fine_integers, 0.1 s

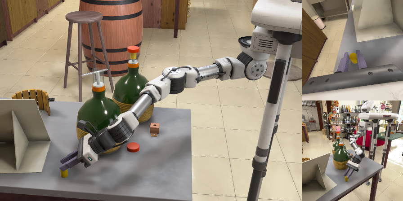R 687 719 48, 71 45 -55, 54 -84 1, 23. Base. Camera 20 1502 819, 37 -81 -47, -91 -42 2
68734,71909,4794,-24522,-7197,-13284,2322,0,0,0

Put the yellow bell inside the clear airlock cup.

68711,71866,5809,-24524,-7195,-13280,2156,-10,3,0
